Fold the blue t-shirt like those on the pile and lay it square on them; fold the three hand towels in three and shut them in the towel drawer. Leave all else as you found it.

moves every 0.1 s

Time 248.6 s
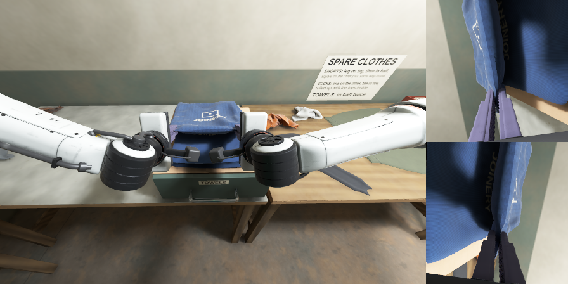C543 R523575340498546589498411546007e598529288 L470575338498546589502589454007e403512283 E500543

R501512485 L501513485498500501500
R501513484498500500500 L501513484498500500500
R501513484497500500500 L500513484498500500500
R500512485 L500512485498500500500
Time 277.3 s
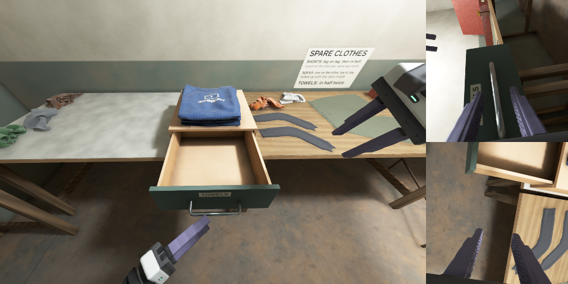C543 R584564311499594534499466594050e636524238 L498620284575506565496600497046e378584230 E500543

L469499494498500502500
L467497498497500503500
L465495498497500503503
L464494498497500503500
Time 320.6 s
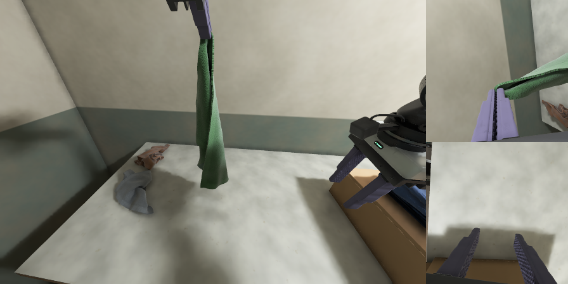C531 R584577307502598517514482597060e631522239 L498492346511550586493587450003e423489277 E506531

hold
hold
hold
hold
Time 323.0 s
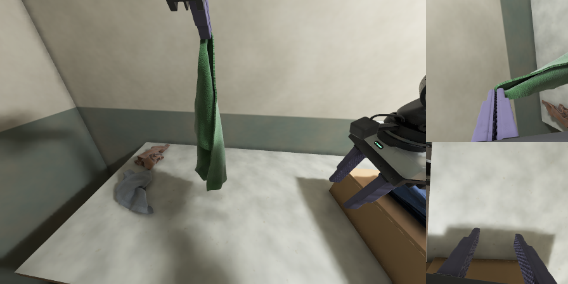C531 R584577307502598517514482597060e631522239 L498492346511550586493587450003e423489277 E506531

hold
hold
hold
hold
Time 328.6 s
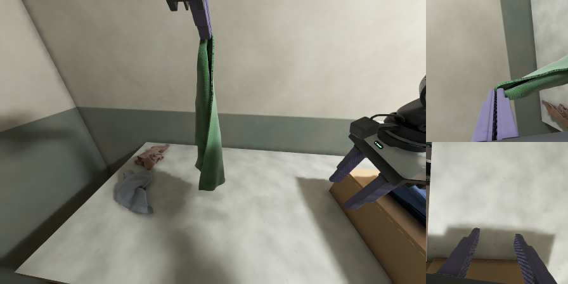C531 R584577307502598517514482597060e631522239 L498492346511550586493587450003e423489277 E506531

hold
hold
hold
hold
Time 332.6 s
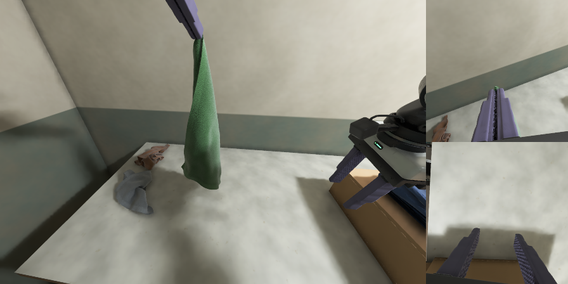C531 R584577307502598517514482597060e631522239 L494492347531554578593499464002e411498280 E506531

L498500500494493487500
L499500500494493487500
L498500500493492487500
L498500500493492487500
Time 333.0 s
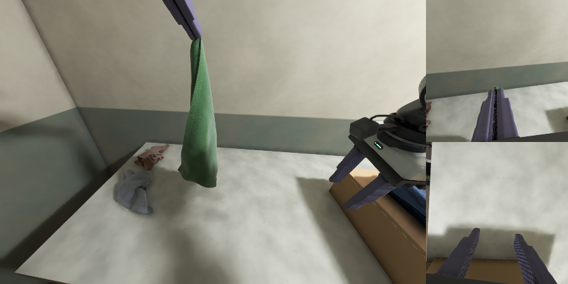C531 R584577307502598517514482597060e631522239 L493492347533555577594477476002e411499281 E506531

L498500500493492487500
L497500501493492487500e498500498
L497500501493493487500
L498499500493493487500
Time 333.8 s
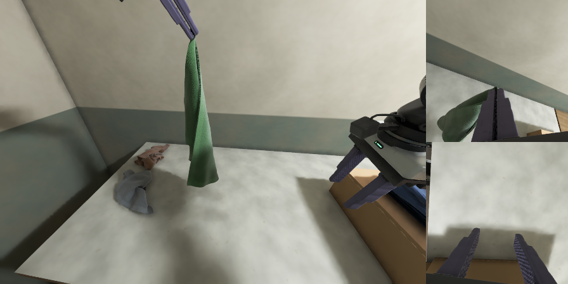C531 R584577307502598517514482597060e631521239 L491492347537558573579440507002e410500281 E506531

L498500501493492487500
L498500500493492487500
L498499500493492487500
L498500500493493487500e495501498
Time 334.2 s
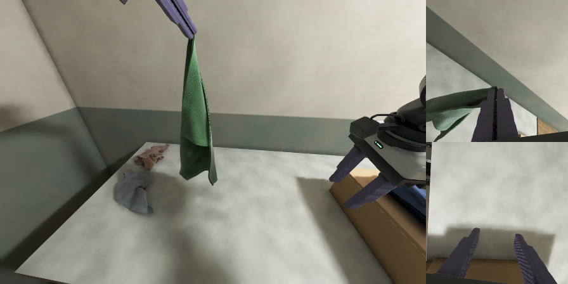C531 R584577307502598517514482597060e631521239 L490492348540558571564427523002e408501281 E506531

L497500500493493487500
L497500500493492487500
L498500500493492488500
L499500500494494491500
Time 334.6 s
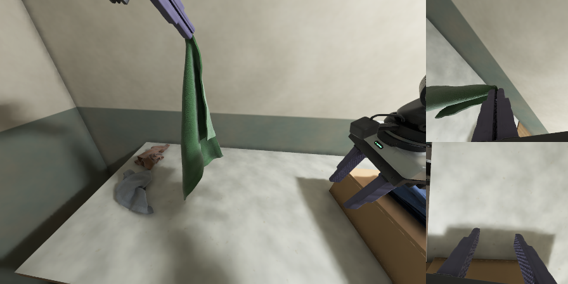C531 R584577307502598517514482597060e631522239 L489492348543557570545419539002e406502281 E506531

L499500500496496493500
L499500500498498496500
hold
hold
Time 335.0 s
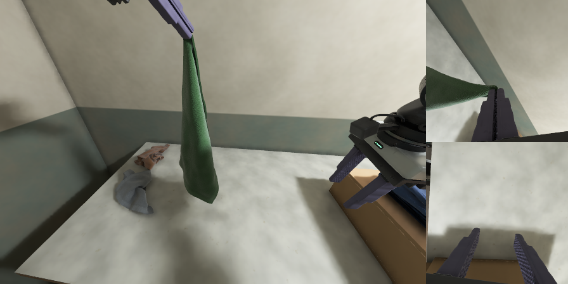C531 R584577307502598517514482597060e631522239 L489492348544557569538418543002e406503281 E506531

hold
hold
hold
hold
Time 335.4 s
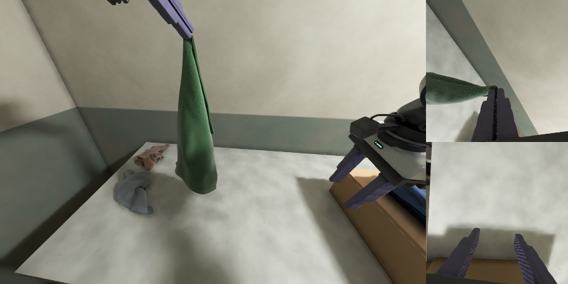C531 R584577307502598517514482597060e631522239 L489492348544557569538418543002e406503281 E506531

hold
hold
hold
hold
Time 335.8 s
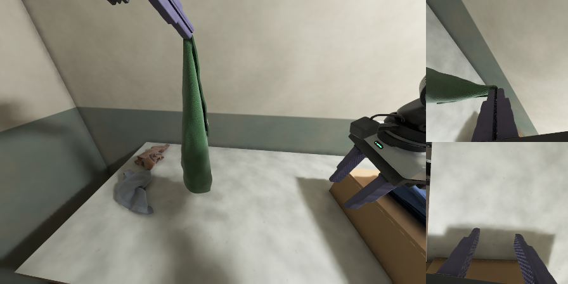C531 R584577307502598517514482597060e631522239 L489492348544557569539418543002e406503281 E506531

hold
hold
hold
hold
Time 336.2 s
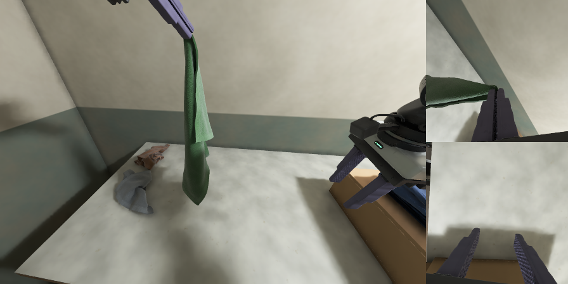C531 R584577307502598517514482597060e631522239 L489492348544557569539418543002e406503281 E506531

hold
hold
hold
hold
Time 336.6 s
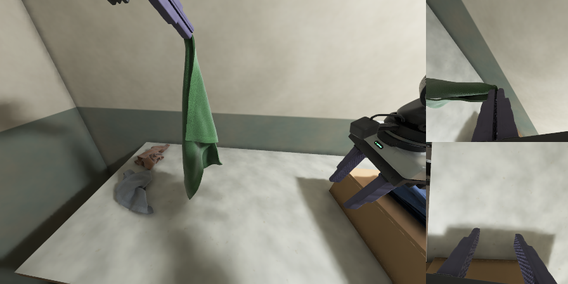C531 R584577307502598517514482597060e631522239 L489492348544557569539418543002e406503281 E506531

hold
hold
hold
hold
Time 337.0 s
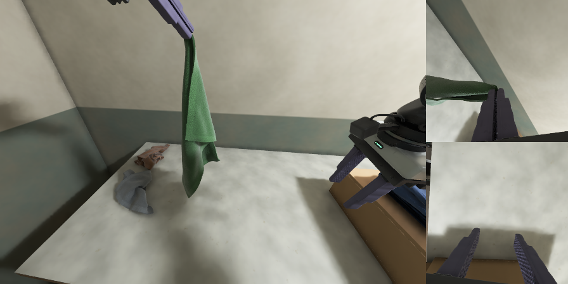C531 R584577307502598517514482597060e631522239 L489492348544557569539418543002e406503281 E506531

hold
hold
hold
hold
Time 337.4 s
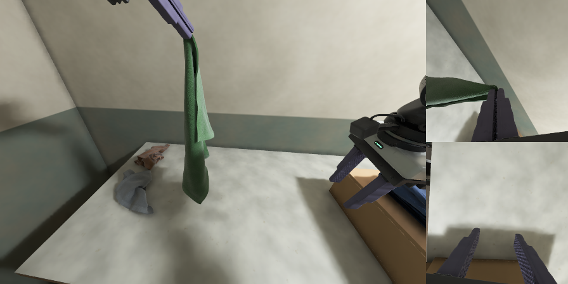C531 R584577307502598517514482597060e631522239 L489492348544557569539418543002e406503281 E506531

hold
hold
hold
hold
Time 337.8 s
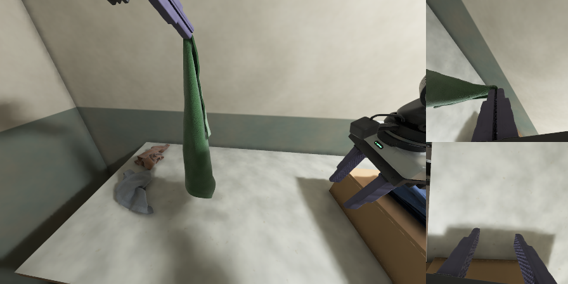C531 R584577307502598517514482597060e631522239 L489492348544557569539418543002e406503281 E506531

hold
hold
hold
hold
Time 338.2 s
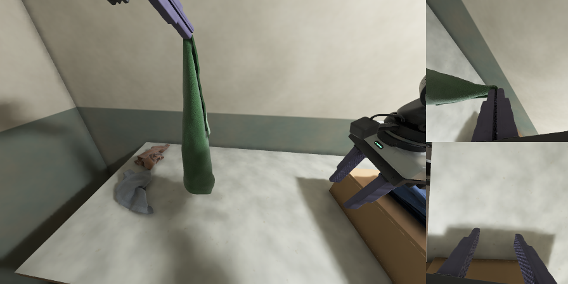C531 R584577307502598517514482597060e631522239 L489492348544557569539418543002e406503281 E506531

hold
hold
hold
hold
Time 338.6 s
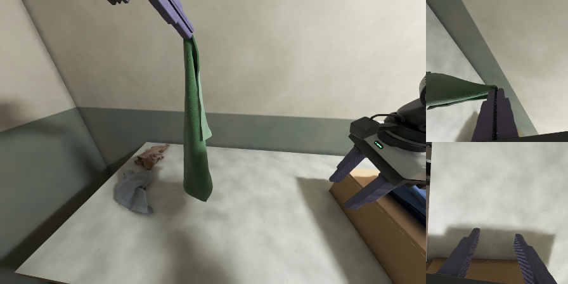C531 R584577307502598517514482597060e631522239 L489492348544557569539418543002e406503281 E506531

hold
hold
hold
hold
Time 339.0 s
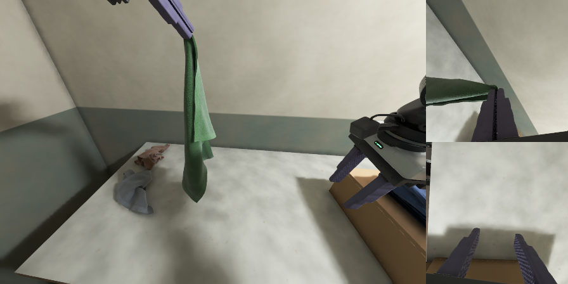C531 R584577307502598517514482597060e631522239 L489492348544557569539418543002e406503281 E506531

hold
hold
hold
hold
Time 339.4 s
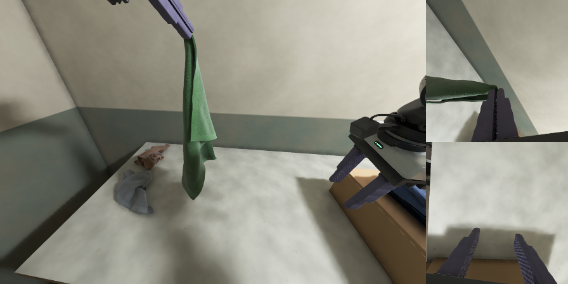C531 R584577307502598517514482597060e631522239 L489492348544557569539418543002e406503281 E506531

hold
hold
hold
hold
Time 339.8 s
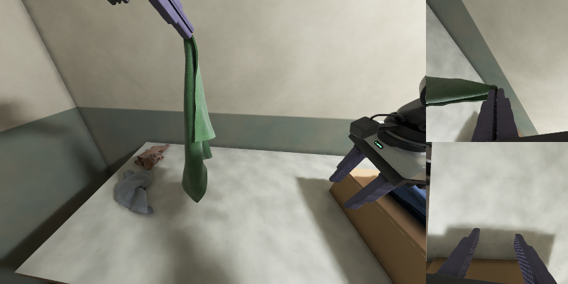C531 R584577307502598517514482597060e631522239 L489492348544557569539418543002e406503281 E506531

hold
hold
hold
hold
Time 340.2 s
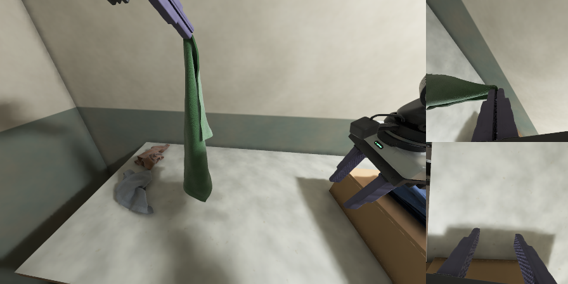C531 R584577307502598517514482597060e631522239 L489492348544557569539418543002e406503281 E506531

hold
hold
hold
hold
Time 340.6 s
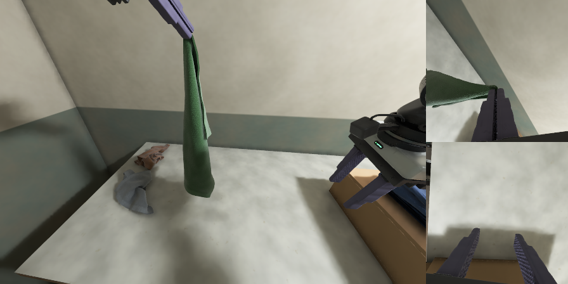C531 R584577307502598517514482597060e631522239 L489492348544557569539418543002e406503281 E506531

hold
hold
R498499501501501501500 L501500502500499499500
R496497503503503502500 L502499504500498499500
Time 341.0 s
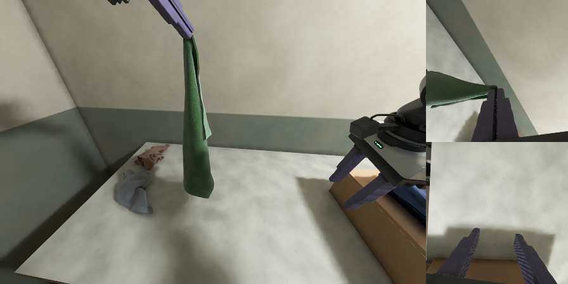C531 R584577307502598518514482597060e631522239 L489492348544557569538418543002e406503281 E506531

R495496504505506503500 L504499506500498499500
R493495505506507504497 L505499506500497498500
R492495505506507505500 L506500507500497498500
R492495505506508505500 L505500508500497498500
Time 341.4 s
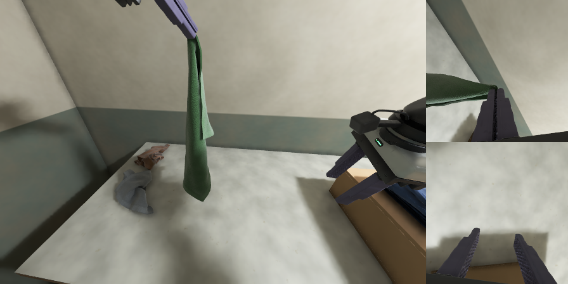C531 R581575309498597526525475594060e632522237 L491492351543556571534418545002e409502282 E506531

R492495506507508505500 L505500508500497498500
R491495506507508505500 L505499507500497498500
R491495505506508505500 L505499507500496498500
R492495506506508505500 L505499507500496498500
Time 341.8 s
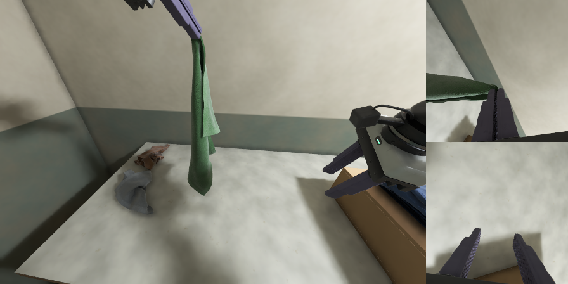C531 R577572312495593536539468587057e633523235 L493492354540556573530417547002e412501283 E506531

R491495506507507505500 L505499507500497498500
R491495506507507505497e501499496 L505499507500497498500
R491495506506508505500e500497498 L505499507500497498500
R491495506507508505500e499498499 L505499507500497498500
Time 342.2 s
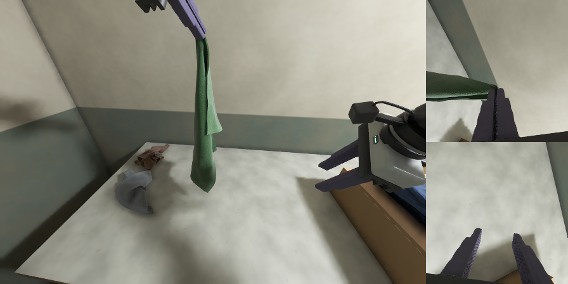C531 R574571314494589545550464579054e633523234 L495492357539555574526416549002e415501284 E506531

R490496506507508505500 L505499508500497498500
R490495506506508505500 L505499507500497498500
R490495506506507505500 L505500507500497498500
R490495507507507505497 L504500507500497498500
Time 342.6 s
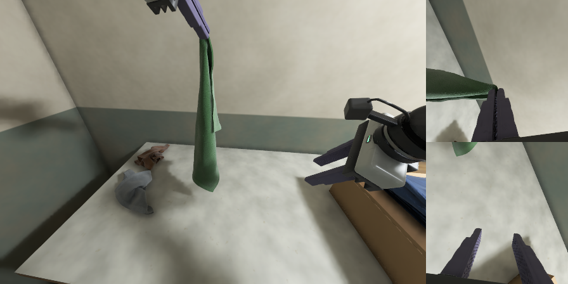C531 R569568317493583556563460567054e633522234 L498491361537554576520416550002e418500285 E506531

R491495507507508505500 L504499507500497498500
R490495506506508505500 L505499507500497498500
R489496506506508505500 L505499507500497498500
R490496507507508505500 L504499507500496498500
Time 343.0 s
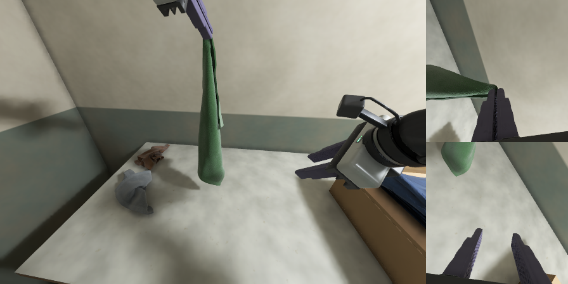C531 R564566320495576564574459554051e631521237 L500491364535553577516416551002e421499286 E506531

R490495507507507505500 L505499507500497498500
R489495507506507505500 L505499507500497498500e508496500
R489495507506506506500 L504500507500497498500e508495500
R489496507506505508500 L504499507500497498500
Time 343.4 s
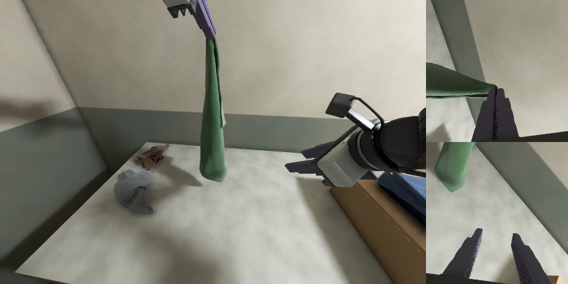C531 R560564324496569572582461541051e629519241 L502491367532553579511416552002e425498286 E506531

R489496507506505509500 L505499507500497498500
R489495507506505509500 L505499507501496498500
R489495507505504508500 L504499507501496498500
R488496507505504508500 L504499506500497498500
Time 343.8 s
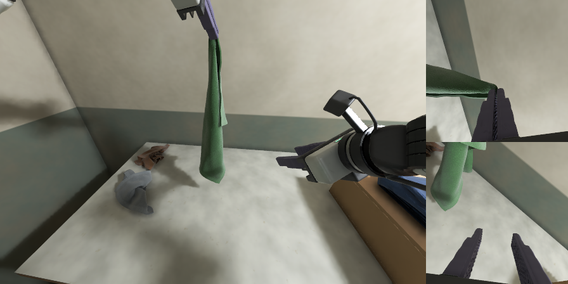C531 R555562327493562578590469532051e628520244 L504491370530552580506415553002e429498286 E506531

R488496507506505509500e495498508 L504499507500497498500
R488496508506505509500 L504499507500497498500
R488495508506504508500 L504499507500497498500
R487496508506504508500 L504499507500496498500
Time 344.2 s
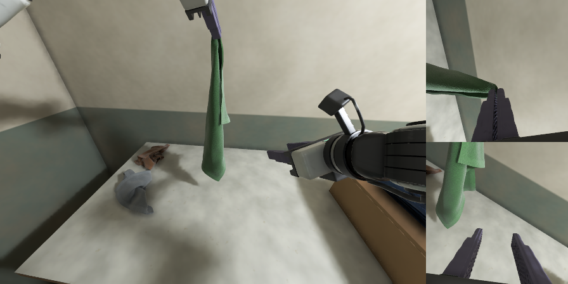C531 R549560330491554584595479523051e626519248 L505490373527551581501415553002e433497287 E506531

R487496508506505509500 L504500507500497498500
R487496508506505509500 L504499507500497498500
R487496508506505508500 L504499507500497498500
R487495508505504508500 L504499506501497498500
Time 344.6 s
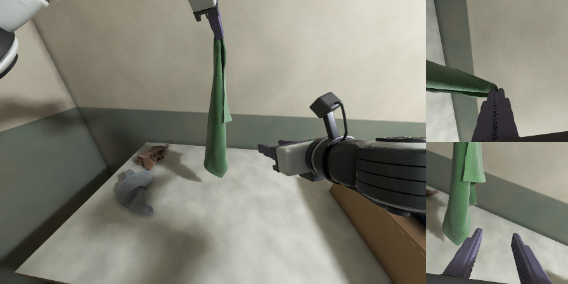C531 R543558334492545589599491514051e621520256 L507490376525551582496416554002e438497287 E506531

R487495508505504509500 L504499506501497498500
R487496508506505509500e487501517 L504499507500496498500
R487496508506505508500 L504500507500496498500
R486497509506505508500 L504499506500497498500
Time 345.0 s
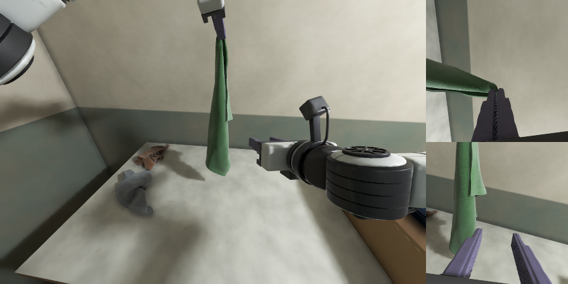C531 R537556338493536593600503506051e616521263 L509490379522550584490416553002e443497287 E506531

R486496509506505509500 L503499507500497498500
R487496508506504508500 L503499506500497498500
R489497506505503506500 L503500505500497499500
R492497505503503505500 L503499504500498499500
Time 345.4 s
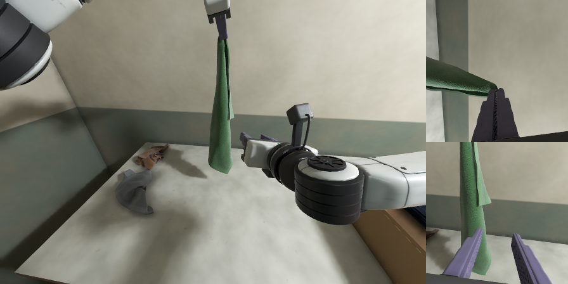C531 R532555341495527596599515501051e609524271 L511490382519550584486416553002e448497287 E506531

R496499503
hold
R499500499
hold
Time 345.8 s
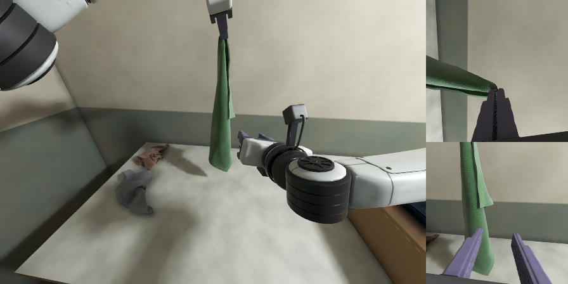C531 R531555342496526596599517499051e607524272 L511489383519550585485416553002e449497287 E506531

R500500500
hold
hold
hold
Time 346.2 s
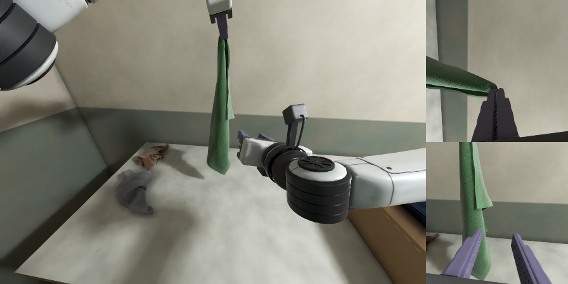C531 R531555342496526596599517499051e607524272 L511489383519550584485416553002e449497287 E506531

hold
hold
hold
hold
